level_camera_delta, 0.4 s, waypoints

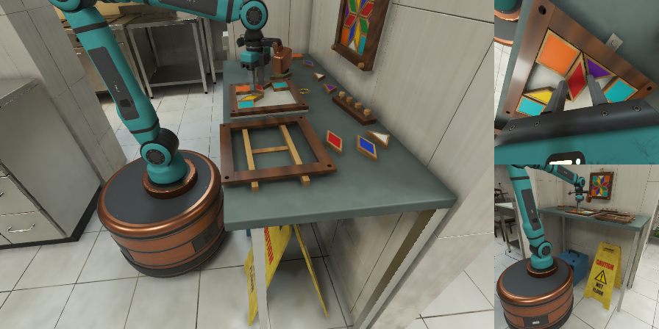R 15 334 874, 0 100 0, 64 0 77, 39. Camera 1232, -4 63 78, 100 6 0

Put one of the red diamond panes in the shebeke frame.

R500503501500500500515
